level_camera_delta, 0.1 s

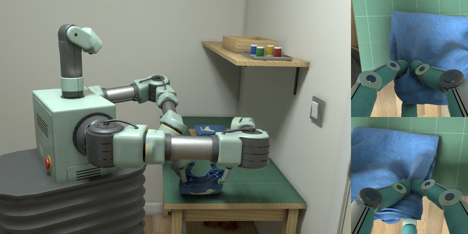R 177 569 1193, -25 90 36, 86 37 -34, 6, tips 0 -5 148, 6 8 148, -16 10 143. L 50 568 1186, 21 90 39, 82 -38 43, 3, tips 0 9 148, 7 -5 149, -10 -6 149. Base. Camera 672, 1 28 96, 100 -3 0

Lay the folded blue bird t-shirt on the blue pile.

R499480511491500499507t500519489i478482483m508495496 L500480511491500500513t500480489i475515482m524514484 B500500500
